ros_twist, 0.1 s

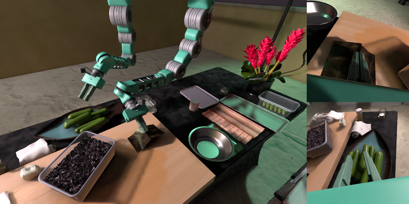R 481 -289 922, 77 -25 -59, -30 -95 1, 32. L 565 78 851, 55 63 -55, 75 -66 -1, 1. Base. Camera 1035 215 1388, -79 -18 -59, -23 97 1

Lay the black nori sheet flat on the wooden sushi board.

right_twist: {linear: {x: 0.000, y: 0.000, z: 0.000}, angular: {x: 0.00, y: 0.00, z: 0.00}}
right_gripper: {position: 0.032}
left_twist: {linear: {x: 0.010, y: -0.021, z: -0.084}, angular: {x: 0.00, y: 0.00, z: 0.00}}
left_gripper: {position: 0.000}
cmd_vel: {linear: {x: 0.000, y: 0.000}, angular: {z: 0.00}}
